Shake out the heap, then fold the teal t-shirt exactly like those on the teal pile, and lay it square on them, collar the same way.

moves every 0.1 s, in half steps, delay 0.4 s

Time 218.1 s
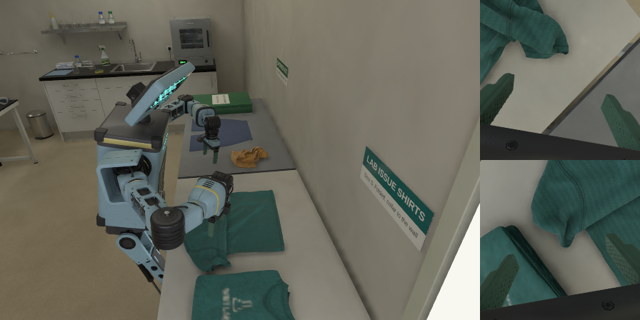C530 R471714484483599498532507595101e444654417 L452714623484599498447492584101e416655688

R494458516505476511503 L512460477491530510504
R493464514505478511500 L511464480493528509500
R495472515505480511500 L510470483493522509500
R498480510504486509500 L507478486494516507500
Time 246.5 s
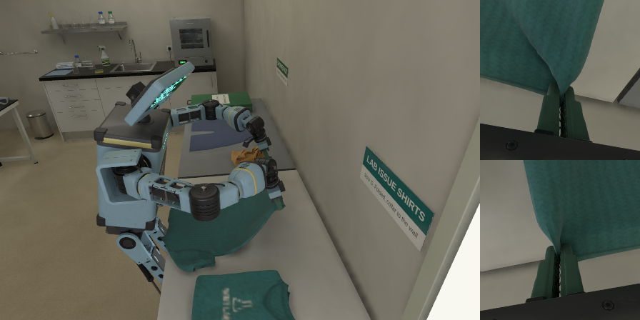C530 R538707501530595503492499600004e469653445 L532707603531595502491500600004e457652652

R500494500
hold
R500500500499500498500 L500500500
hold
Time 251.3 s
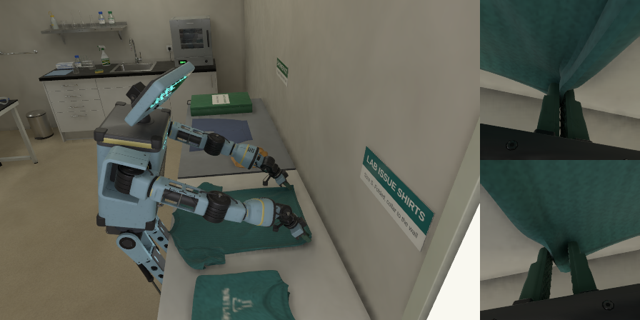C530 R573758505561579506492499600020e473684478 L566758607562578505491500600004e462685611

hold
hold
hold
R497478499500500500504
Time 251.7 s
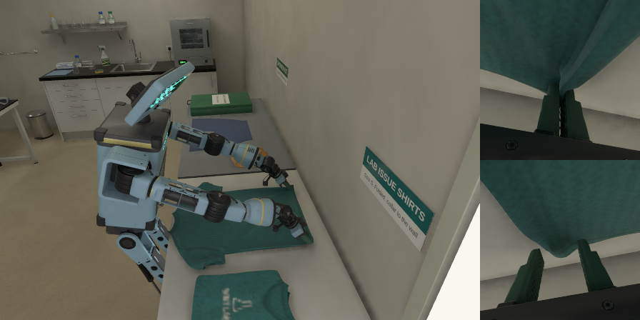C530 R573759505561579505492500600040e473684479 L566758607562578505491500600004e462685611

R490454498501500502513
R482432493499502507500
R467420494499500513512e505444439
R455416495499500518500e502438438 Le499500494
R441422499498500520511
R430432504498500525500
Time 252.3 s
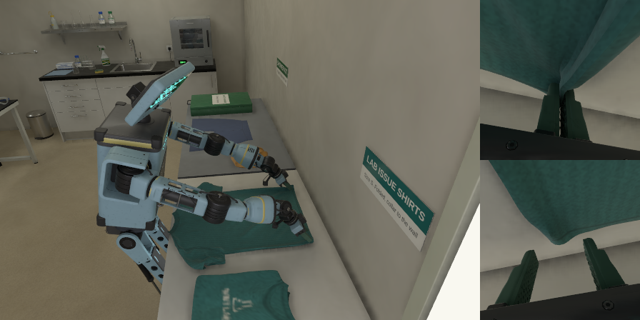C530 R571752504560580505492500600053e473681473 L567758607562578505491500600004e462685611

R424434504497500528511
R418440507497500529500
R414442508497500529512e494458475
R413444509497500528500e495458478
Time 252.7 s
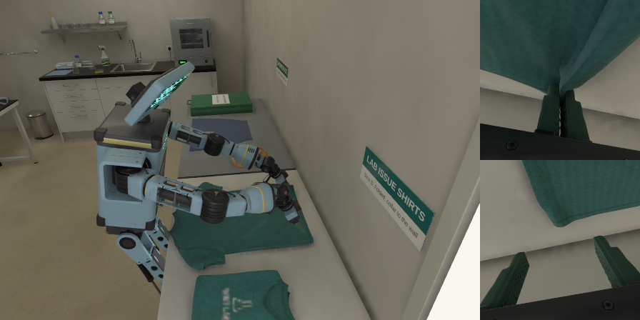C530 R560734504549587504492500600076e474669460 L566758607562579506491500600004e462685610

R413444509497500528500e494464481 Le500500500
R413446509497500528500e493470483
R413446509498500527504e494470485
R411448510498500525500 Le501500497
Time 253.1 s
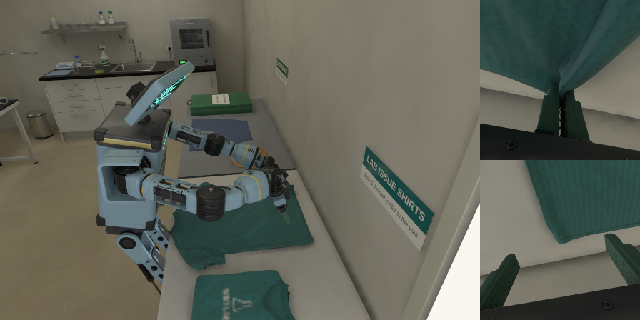C530 R543720506531595503492500600099e472660452 L566758607562578505491500600004e462685610

R410448512498500525500
R410448512498500525500
R409452515498500525504
R409454515499500522500
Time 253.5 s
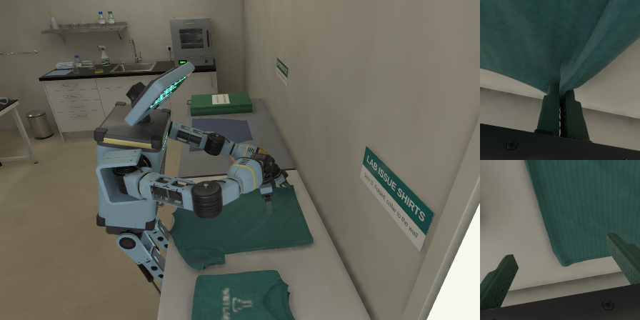C530 R523708508513599501492500600103e470652448 L566758607562579505491500600004e462685611

R409456515498500520500
R417462514498500520500e497480499
R427468513499500518503
R442478512499500513500
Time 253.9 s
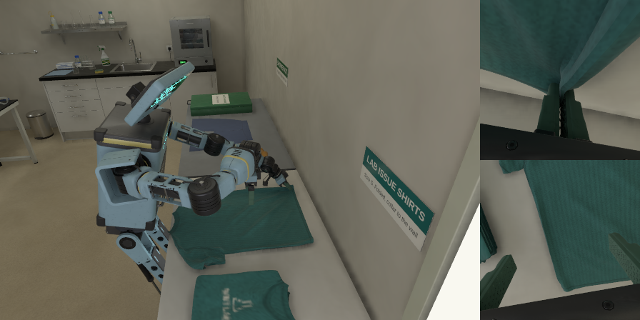C530 R504697512496600500492500600107e469647446 L566758607562579505491500600004e462685610

R458484509500500511500
R478490505
R494496501499500503500
R498500501
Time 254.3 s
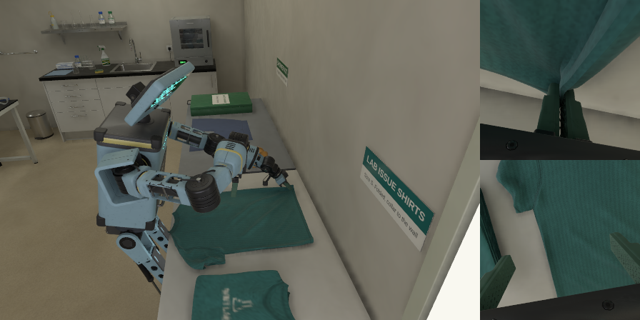C530 R486689515483599499492500600110e468644445 L566758607562578505491500600004e462685610

hold
hold
hold
hold
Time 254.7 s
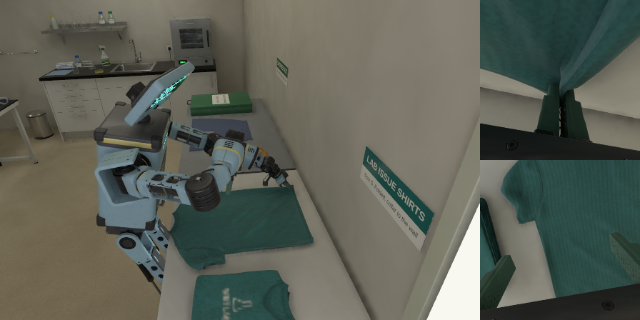C530 R482687515480598498492500600110e468643445 L566758607562578505491500600004e462685610

L499500503500498500500 B500501498
L498500505 B500503496
L497498508500498500500 B499504495
L497500512500496500500 B499505493
L494500511 B500506491
L494500511500496500500 B500507489
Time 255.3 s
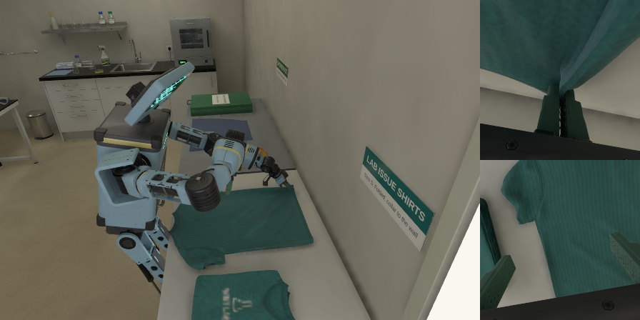C530 R482687515480598498492500600110e468643445 L566758607562579506491500600004e462685611

L494500516500496500500 B499508488
L494500516500496500500 B499508488
L491498519500494500500 B499509487
L492500517500494500500 B499510486
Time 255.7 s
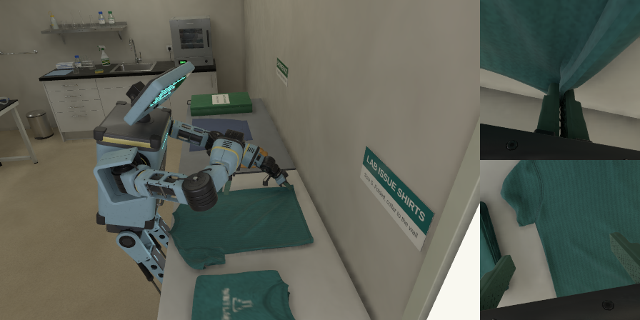C530 R481687516480598499494500600110e465643446 L566758607562578506491500600004e463684617

L493500518500494500500 B499510485
L491500519500494500500 B499510484
L491500519500494500500 B499510484
L491500519500494500500 B499510485
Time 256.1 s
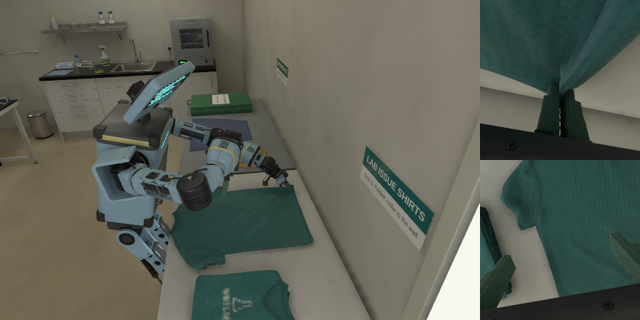C530 R479687516480598500498500600110e461643446 L566758607562579506491500600004e465683624

L493500518500494500500 B499510486
L492500517500494500500 B499510486
L491500515500496500500 B500509487
L494498516500496500500 B500508488
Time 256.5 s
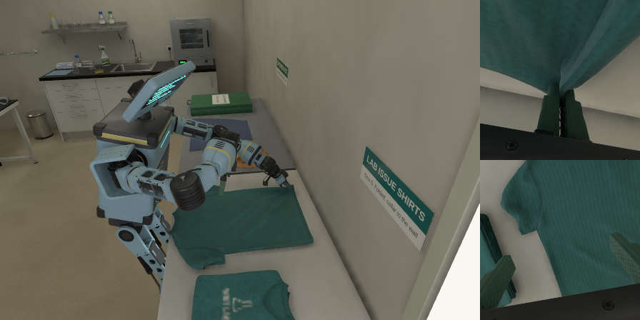C530 R477687515480598501503500600110e455643447 L566758607562578506491500600004e468682630

L495500513500496500500 B499507490
L495500509500496500500 B499506491
L496500510500496500500 B499505492
L497500508 B500504494
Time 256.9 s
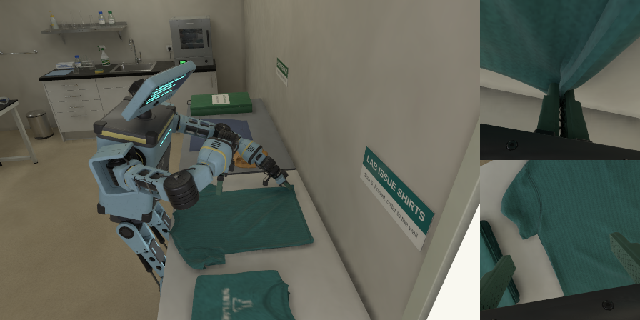C530 R474687516480598501507500600110e450643448 L566758607562578506491500600004e470682635

B500503496
L501500502500498500500
hold
R499500498
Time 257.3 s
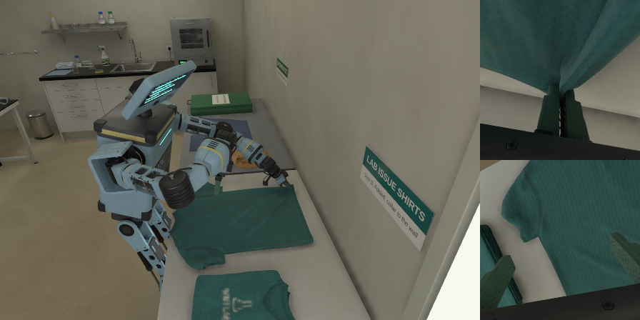C530 R473687516480598502510500599110e446643449 L566758607562578506491500600004e472681638

hold
hold
hold
hold
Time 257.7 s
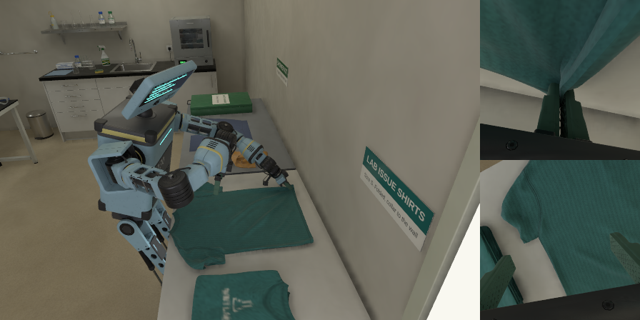C530 R473687516480598502511500599110e446643450 L566758607562578506491500600004e473681639

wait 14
R497506508502494499500
R493514520506486498500
R487522531508476494500
R483528542508470494496
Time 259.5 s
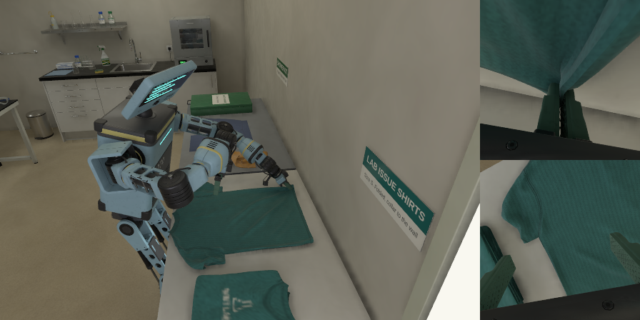C530 R473687516480598502511500599110e446643450 L566758607562578506491500600004e473681639

R481532547508468494500
R482532549509468492494
R478532551509468492500
R477532553508468494500
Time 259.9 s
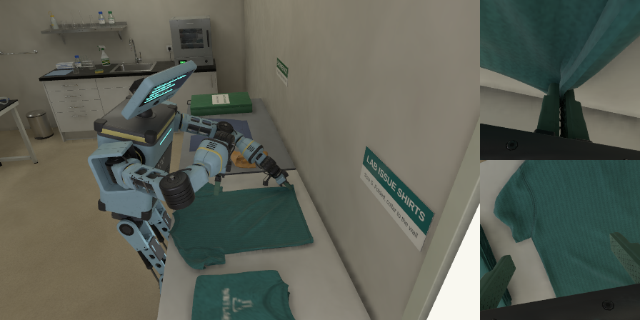C530 R471690520482598504500496600110e447645451 L566758607562578506491500600004e473681639

R476534556508466494500
R477534558508466492497
R475534558508468492500e522514541
R473534559508468494500
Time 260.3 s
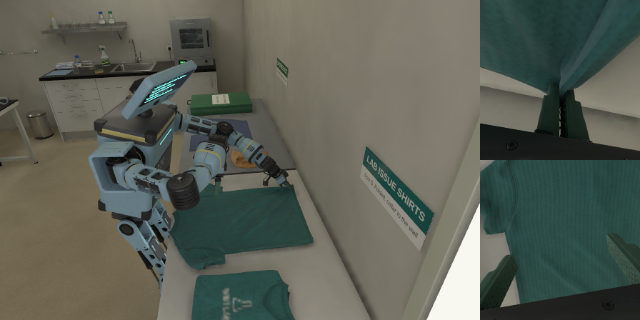C530 R467697531486599506476491596104e451649455 L566758607562578506491500600004e473681639

R472534562507468495500
R473536564506468493497
R472536566506466493500
R470536567506466493497
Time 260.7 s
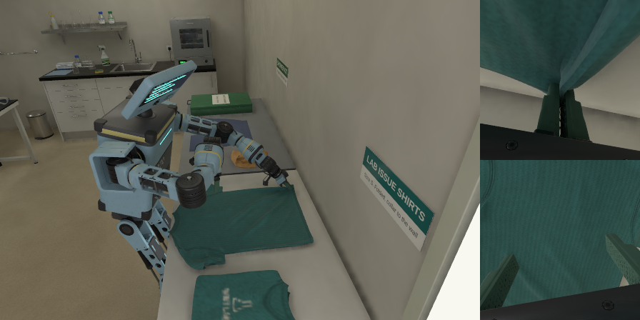C530 R461705544490599509451487586101e456654464 L566758607562578506491500600004e473681639

R470536567506468493500
R469536570506468493500
R467536575506468493500
R464538578503466492496e510514585
